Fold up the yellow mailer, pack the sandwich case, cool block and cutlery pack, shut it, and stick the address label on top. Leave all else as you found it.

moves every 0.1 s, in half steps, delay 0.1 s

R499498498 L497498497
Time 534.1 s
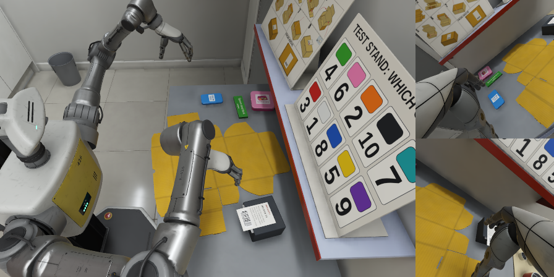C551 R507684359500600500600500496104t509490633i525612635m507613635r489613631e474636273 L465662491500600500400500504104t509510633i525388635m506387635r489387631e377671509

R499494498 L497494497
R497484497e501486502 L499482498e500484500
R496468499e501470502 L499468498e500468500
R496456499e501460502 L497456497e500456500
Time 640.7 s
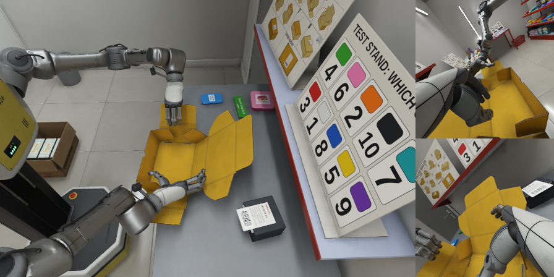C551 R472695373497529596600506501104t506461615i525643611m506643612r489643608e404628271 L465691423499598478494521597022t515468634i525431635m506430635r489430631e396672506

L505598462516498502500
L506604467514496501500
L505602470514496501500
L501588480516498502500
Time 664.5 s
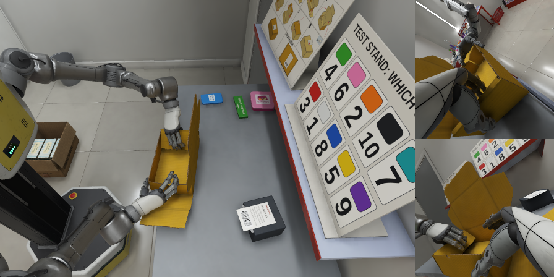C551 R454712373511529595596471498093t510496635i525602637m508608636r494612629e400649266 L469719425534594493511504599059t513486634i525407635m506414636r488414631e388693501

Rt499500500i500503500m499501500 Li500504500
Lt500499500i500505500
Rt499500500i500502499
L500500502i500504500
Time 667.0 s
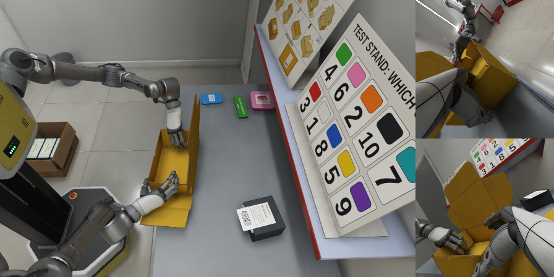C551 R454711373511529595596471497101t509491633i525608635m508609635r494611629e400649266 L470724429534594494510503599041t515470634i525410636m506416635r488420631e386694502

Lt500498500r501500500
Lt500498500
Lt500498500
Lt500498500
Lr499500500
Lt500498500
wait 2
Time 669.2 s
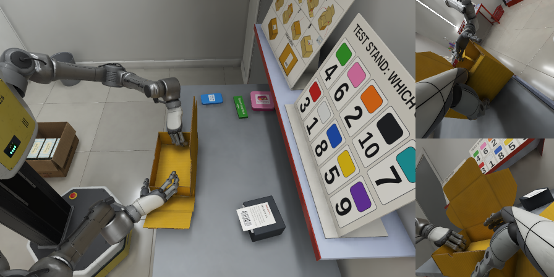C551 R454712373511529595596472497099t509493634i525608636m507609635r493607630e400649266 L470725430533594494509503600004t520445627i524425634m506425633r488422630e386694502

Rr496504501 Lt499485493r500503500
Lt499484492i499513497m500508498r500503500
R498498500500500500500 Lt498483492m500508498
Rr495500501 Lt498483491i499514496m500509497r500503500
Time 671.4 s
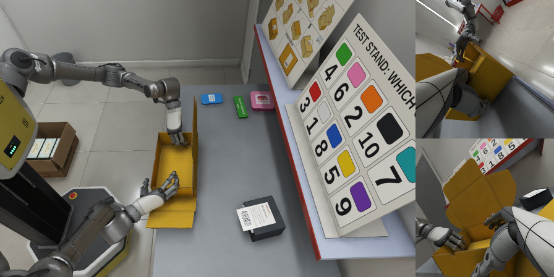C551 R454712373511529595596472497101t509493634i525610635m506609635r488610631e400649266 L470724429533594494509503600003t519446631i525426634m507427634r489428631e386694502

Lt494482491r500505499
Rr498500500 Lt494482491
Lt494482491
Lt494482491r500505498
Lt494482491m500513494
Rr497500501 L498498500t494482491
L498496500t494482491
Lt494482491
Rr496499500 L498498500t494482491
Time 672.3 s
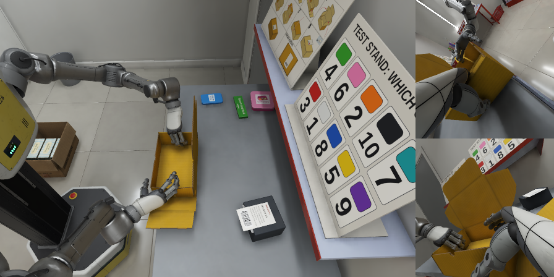C551 R454712373511530595596473497101t509493634i525610635m506609635r490611631e400649266 L470724429533594494510503599003t519446631i525427634m507428634r489428630e386694502

Lt494482491i498515495
Rr496499500 Lt496485492i499513496m499511495
Lt498494497i500505499m500505498r500502499
Lt500501500i501500500m501500500r500499500
Li500499500m500499500
Li500499500m500499500r500499500
Lt500500499i500499500m500499500r500499500
Lr500499500
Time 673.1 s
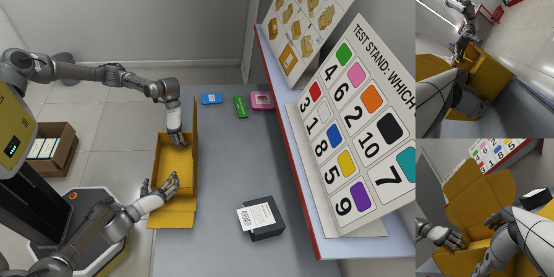C551 R454712373511530595596473497101t509493634i525610635m506609635r489610631e400649266 L470724429533594494509503599008t519449631i526424635m507425635r489426631e386694502

hold
Rr496499501
Lt500499500i499501499m500501499
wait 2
Lt498503501i499503500m499501500r500501501
Rr496498500 Lt500490495i499511498m499505499
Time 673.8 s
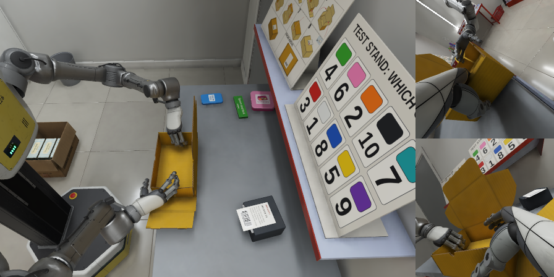C551 R454712373511530595596473497101t509493634i525610635m506609635r489610632e400649266 L470724429533594494509503599009t519449631i525423634m507425634r489426631e386694502

Lt502478487i498518496m499509498
Lt502477487i499517496r500501500
Lt502479488i499516495m500508498r500502500
Rr497500500 Lt501479489
Lt501479488i498517495
Lt501478488
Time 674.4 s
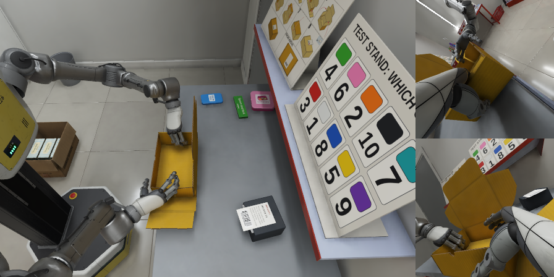C551 R454712373511530595596473497101t509493634i525610635m506609635r488610631e400649266 L470724429533594493510504599003t519447630i524427634m507428634r489428632e386694502

Lt501478488m500508497
Lt501486493i499510497m500505498
Rr497500500 L498502500t500498499i500502500m500501500
L498504500t500501500i501500500m500499500r500499500
Li500499500
L500500500t500500499m500499500r500498500
Li500500499
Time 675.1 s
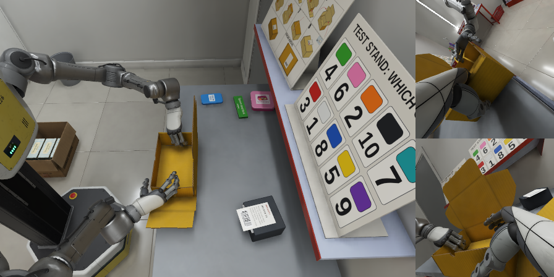C551 R454712373511530595596473498101t509493634i525610635m506609635r489610631e400649266 L470725429533594494509503599007t519449631i525425635m507426634r489427632e386694502

Lt500500499r500499500
Lr500501500
Lr500502500
Lm500500499
hold
Rr497500501 Lt498505502i500502500m500501500
Lt500492497i499509499m499506500
Lt502479489i498517496m499510498
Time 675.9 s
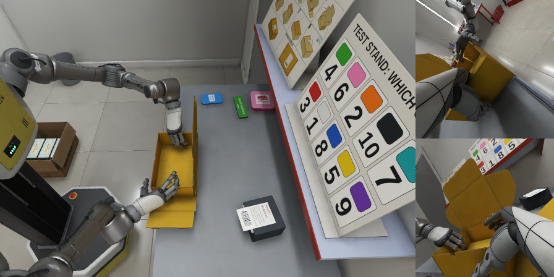C551 R454712373511530595596473498101t509493634i525610635m506609635r489611631e400649266 L470725429533594494509503599010t519452631i525425634m507426634r489427632e386694502

Lt502478488i498516496
L498498501t501479489i499516495m500509497r500502499
Lt501480489
Rr497499500 Lt501480489i499517495
Lt501479489m500510497r500505499
Lt501479489
Lt501479488
Lt501478487i498518494
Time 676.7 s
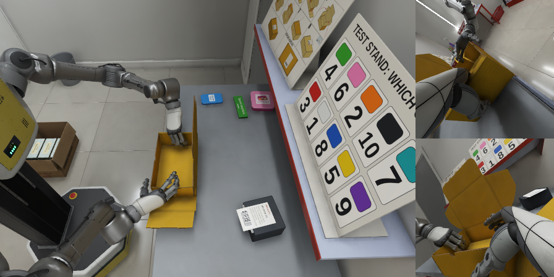C551 R454712373511530595596473498101t509493634i525610635m506609635r489610631e400649266 L470725429533594493510503599003t519448630i524428634m507429635r489430631e386694502

Lt501486493i499511497m500506498r500503499
L500494502t500498499i500502500m500501500r500501500
L500492502t500501500i500499500m500499500r500499500
hold
Rr497499500 Lt500501500i500500499m500500499r500499500
Li500500499m500500499r500499500
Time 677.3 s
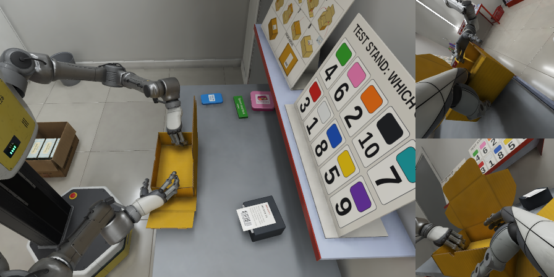C551 R454712373511530595596473498101t509493634i525610635m506609635r489610631e400649266 L470724429533594494510503599007t519450630i525425635m507427635r488428632e386694502

hold
Li500501500
hold
Lm500501500
hold
Lt498511504i500497501m500499501r500504500
Lt498508504r500506500
Lm500499500r500501499
Lt500500501
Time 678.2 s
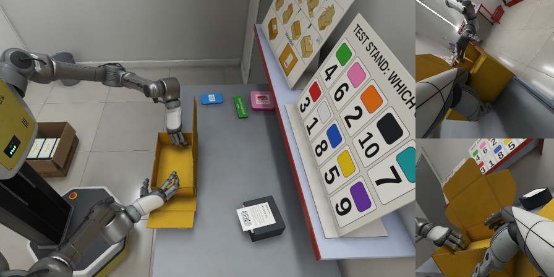C551 R454712373511530595596473498101t509493634i525610635m506609635r489610631e400649266 L470724429533594494510503599018t517458634i525422635m507425635r488428632e386694502

Lt500497500r500500499
Rr497500500
L498496500t500497500r500501500
Lt500493497i500506499m500503499r500502499
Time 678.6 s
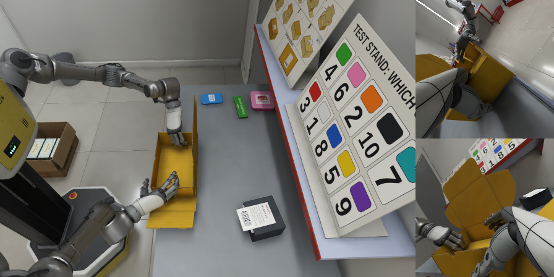C551 R454712373511530595596473498101t509493634i525610635m506609635r489610631e400649266 L470724429533594494510503599016t517456634i525422635m507424635r488426632e386694502

Lt502480491i499514497m499507498r500504499
Lt504470483i498520494m499511497r500506498
Lt503474485i498517494
Rr496500501 Lt502475486i498517495r500505499
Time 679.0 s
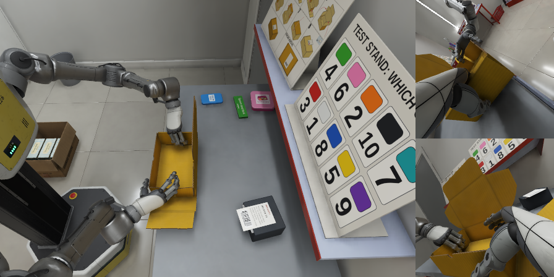C551 R454712373511530595596473497101t509493634i525610635m506609635r489610631e400649266 L470723429533594494509503599004t519447631i525427635m506428634r488428631e387694502

Lt502476486m500508497
Lt502476486i499517495
Lt502475486
Rr497498500 Lt502475486
Lt502475486m500509497r500505499
L498500501t501485492i499511497m500505498r500503499
L498504501t500497499i500502500m500501500r500501500
Lt500501500i500499500m500499500r500499500
L500502500
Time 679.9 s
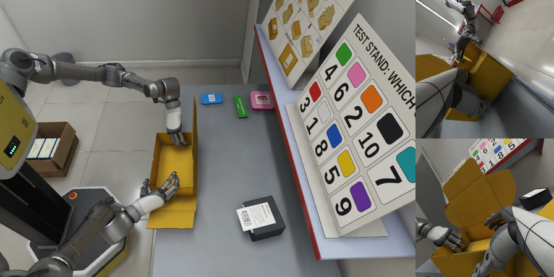C551 R454712373511530595596473498101t509493634i525610635m506609635r489610631e400649266 L470724429533594494510503599005t519448632i525426635m506427635r488429631e386694502

Rr497499501 Lt500500499i500500499m500499500r500499500
Lt500501500i500500499r500499500
hold
hold
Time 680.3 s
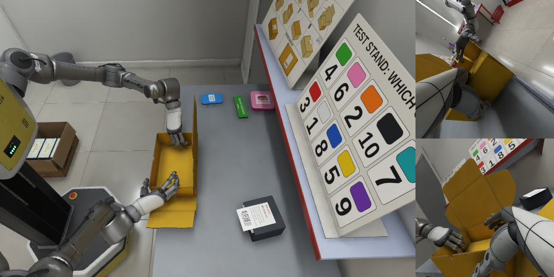C551 R455712373511530595596473498101t509493634i525610635m506609635r489610632e400649266 L470724429533594494509503599008t519450631i525425634m506426635r488427631e386694502

Li500501500m500500499
Rt500501500i500499500m500499500r498499500 L498498501
R500502500t501505500i500495500m500496500r500496500
R502502500i500495500m500495500 Li499502501
R504502499t501504500i500495500m500495500r499496500
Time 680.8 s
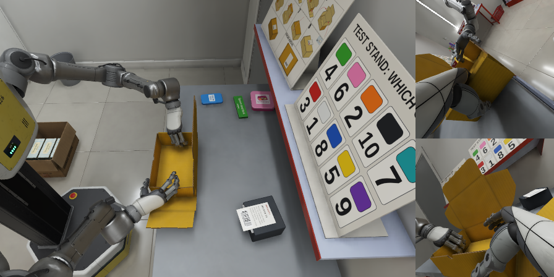C551 R455712373511530595596473497092t510497634i525605636m506606635r490607631e400649266 L470724429533594494509503599009t519450632i525424635m506425634r488427631e386694502

R504500499t501504500i500496500m500495500r498496500
R504500499t500505501m500499500r498496500 Li500502499m499501500
R506500500t500511501i500494501m500497500r498497500
Rt500500499i499500500m500499500 Li500502499m500501500r500501500
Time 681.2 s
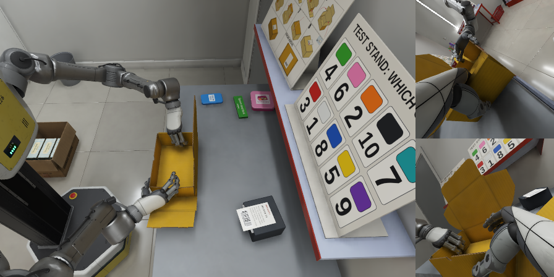C551 R456712373511530595596473497083t511502634i525600636m506602635r491603631e400649266 L470724429533594494509503599009t519450632i524425635m506426634r488427631e386694502

Rt499500500i499500500r498498500 Lt500499499r500502500
Rt499503500i500499500m500499500r498495500 Li500502499r500502500
Rt500507501i500496500m500498500r498500500 Lr500503500
Rt500498500i501501500m500501500
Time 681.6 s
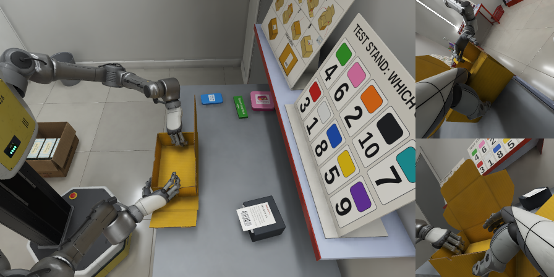C551 R457712373511529595596473497080t511503634i524599636m506601635r490600631e400649266 L470724429533594494509503600009t519450631i524425635m506426634r488428631e386694502

Rm500501500 Lt500498500i500502500
Rt499495499
Rr498501500 Lm500501500
Rt500499500 Lm500502500r500502499
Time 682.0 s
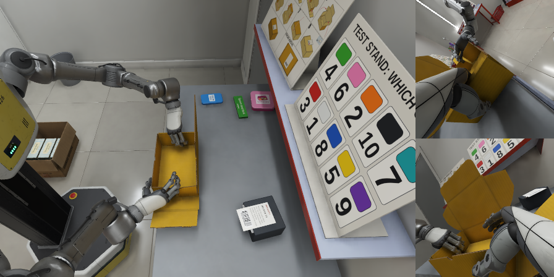C551 R456712373511529595596473497084t510501634i525601636m506601635r490602631e400649266 L470724429533594494509503599008t519450632i525425635m506426634r488429632e386694502

R498498500500500500500 Lt500498499m500502500
Rt500501500 Lm500502500
Li501502500m500502500
Lt501497499m500502500
Lm500502500
hold
Lt501497498i499501499
Rt500503500i500498500m500497500r499497500 L496498499500500492500t499505501i499501500m500500501r501500500
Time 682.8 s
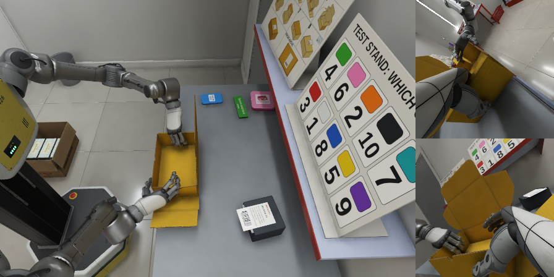C551 R456712373511529595596473498084t510501634i525601636m506601635r489602631e400649266 L470724429533594494510503599007t519450632i526426635m506428635r488430631e386694502

R500500500i499500500m500499500r500496500 L496500501498500475500t499502501i499503500m500501500r501501500
Rt500507501i499498500m500498500r500497500 L494502500497500464500t499497499i499505499m500502499
R500502502500500500500t500512500i500494500m500497500 L495504503496500460500t500495499
Rt500511500i500494500m500496500r499496500 L496506501497500462500t500496498
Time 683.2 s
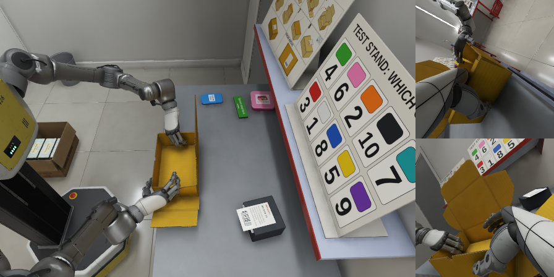C551 R457712373511529595596473498079t511504634i524600636m506599635r490599631e400649266 L470724429547588493510503599008t518452632i524427635m506428635r489430631e381698504

Rt500510500i500495500m500496500r499495500 L496514501500500469500t500495498i500503500r500501500
Rt500506500i500496500m500495500r499492500 L498524501500500477500t500494497i500502500
R502500500t500504500i500498500r499499500 L500532502t500494498i500502500
Rt500502500m500498500r499499500 L497536503502502490500t500494498r500501500
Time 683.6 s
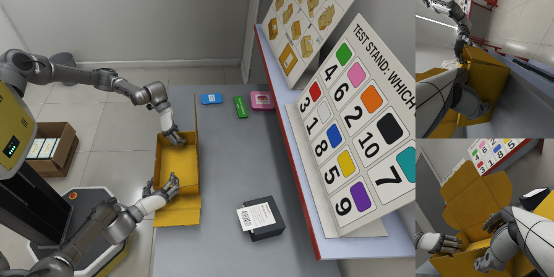C551 R456712373511530595596473498066t512511634i525593636m506594635r489595631e400650267 L471723429563577492509503600008t518454633i524429635m506430634r489431631e374703505

Rt500501500i500502500r500499500 L497536503t500494498
Rm500501500r500499500 Lt500493498
Rt500500499 Lt500494498
Ri500501500 Lt500493498
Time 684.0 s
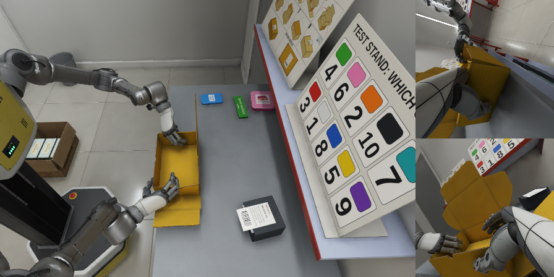C551 R457713373511529595596473498067t512510634i525593636m506593635r489594631e400650267 L471723429561579493508503600008t518454633i524429635m506430634r489432631e375703505

R496494501500498494500t499497500i500504500m500504500r500502500 Lt500493497i500502499
R488484497499492481500t498485499i500515497m500515498r500513499 Lt500493497
R493478494497494472500t496474495i500526493m500526494r500522497 Lt500494497m500501500r500501500
R509480490497502472500t496474493i500526492m500521495r500526494 Lt500494498i500503500
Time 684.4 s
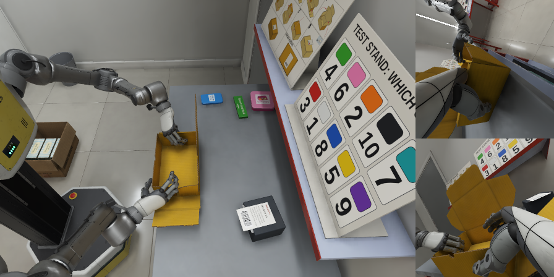C551 R455711372510530595593464501087t510500634i525603634m506603634r489602631e399650266 L471723429561579493508503600008t518454632i524429634m506430634r489432631e375703505

R521486489499502481500t498483493m500517494r500519494 Lt500494498
R525494490500492492500t499492497 Lt500493498
R525500492501484502500m500505498 Lt500493498
R520502495502486507500 Lt500493498
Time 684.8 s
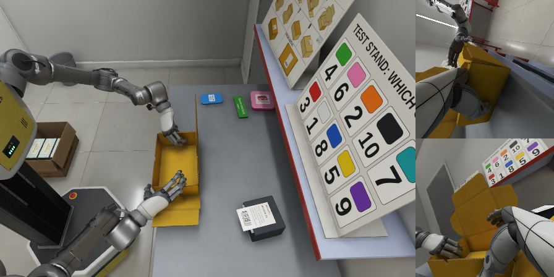C551 R459708370511529595589454504104t507478627i525625627m506624628r489625624e398652265 L471723429561578492508503600008t518454633i524429635m506430634r489432631e375703505

R515504500501490511500 Lt500493498
R510506502499494514500 Lt500493498
R505508503500496516500e510488509 Lt500493497
R499512504499496518500e507492506 Lt500493497
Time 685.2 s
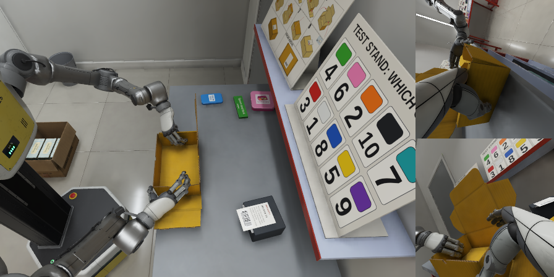C551 R462710369501529596592462510104t507477627i525625627m506625628r489625624e399652265 L471723429562579493508503600008t518454633i524430635m506431634r489433631e375703505

R497514503499498518500e503496503 Lt500493497
R500512502500500516500e503496503 Lt500493498
R500510502499500512500 Lt500493498
R500510502 Lt500493498
